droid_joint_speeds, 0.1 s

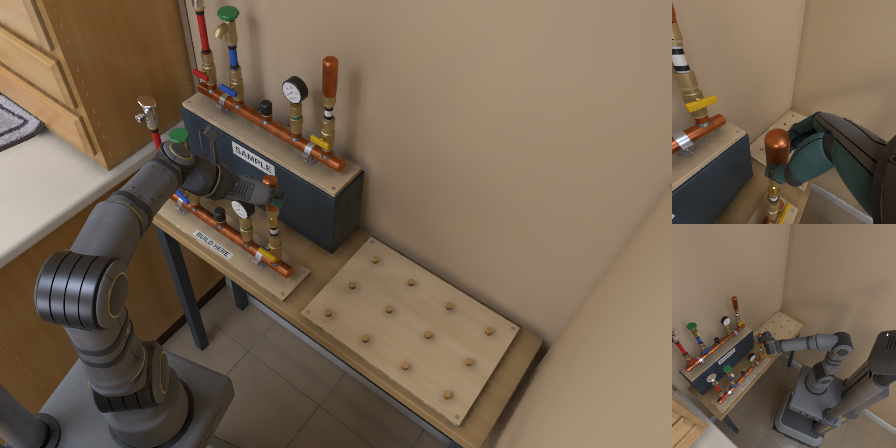R joints -29 -8 -15 121 120 -61 -29, 465 -46 274, 63 -5 -78, -9 -100 0, 23, tips 12 20 105, 18 55 105, 3 56 105. Torso joints 571. Base. Camera -172 -410 1105, 58 21 -78, 38 -92 4

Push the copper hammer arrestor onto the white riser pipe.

[0.00, -0.01, 0.00, 0.02, -0.01, 0.01, 0.01, 0.90, 0.000, 0.000, 0.000, 0.000, 0.000, 0.000, 0.000, 0.000, 0.000, 0.000, 0.000, 0.000, 0.00]
